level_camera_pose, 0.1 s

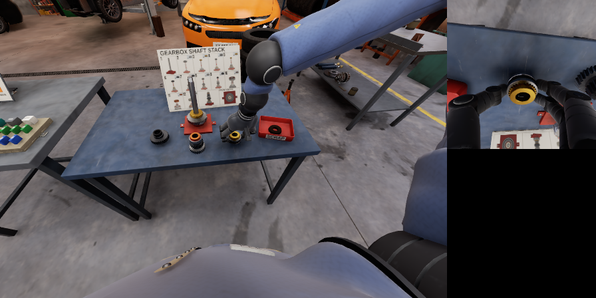R 51 481 468, -14 94 32, -98 -9 -17, 49, tips 0 -36 176, 15 35 178, -15 35 177. Base. Camera 525, 0 77 63, 100 0 0
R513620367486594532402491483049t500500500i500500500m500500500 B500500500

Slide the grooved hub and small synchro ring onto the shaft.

R513608367486594532402491483034t500525493i500481495m500481495
